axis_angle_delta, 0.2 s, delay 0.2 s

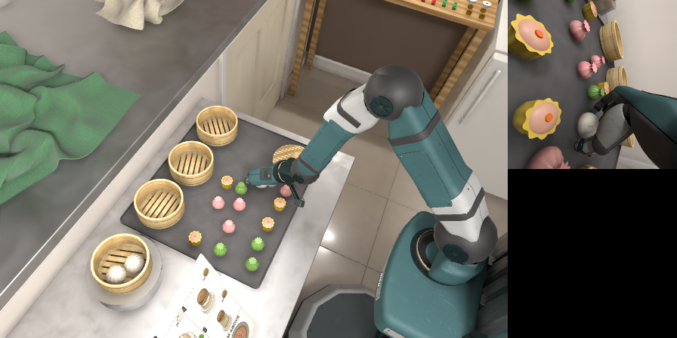R 553 -89 21, 17 -47 -87, 89 45 -6, 36, tips 15 11 124, 15 82 126, 6 43 74. Base. Camera 300 545 1016, 24 -54 -81, -87 -49 7

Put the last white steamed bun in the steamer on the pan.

position: 0.0 0.0 0.0; rotation: 0.21 -0.87 0.45 0.1; gripper: 2.9; thumb: 0.0 0.5 0.0; index: 0.0 -0.4 0.0; middle: 0.0 0.0 0.0
base: 0.0 0.0 0.0
